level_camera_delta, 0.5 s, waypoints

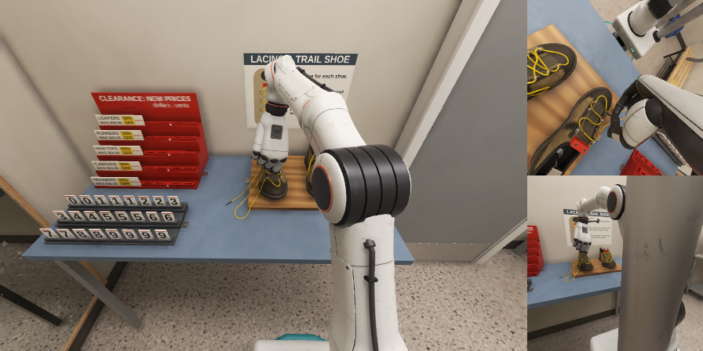R 17 439 617, -24 87 44, 5 46 -89, 0, tips 24 57 155, 26 75 156, 10 64 89, -15 61 79, -31 60 72. Base. Camera 587, 0 63 78, 100 0 0

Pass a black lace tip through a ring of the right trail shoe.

R508556509495514499501t503519489i504483489m500500500r500500500l501499501 B500500500
